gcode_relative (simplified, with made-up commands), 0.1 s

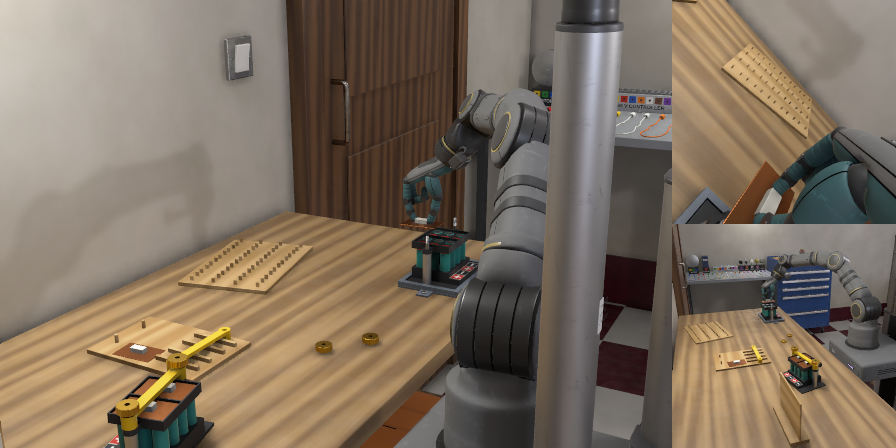R 380 -441 128, -1 0 -100, 100 0 -1, 11, tips 13 22 104, 13 54 106, 5 38 53. Base. Camera -253 848 573, 51 -81 -30, -85 -53 -3

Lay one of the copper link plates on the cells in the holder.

G91 G1 X-1.9 Y-3.8 Z-8.5 A0.0 B0.0 C0.0 S0.0
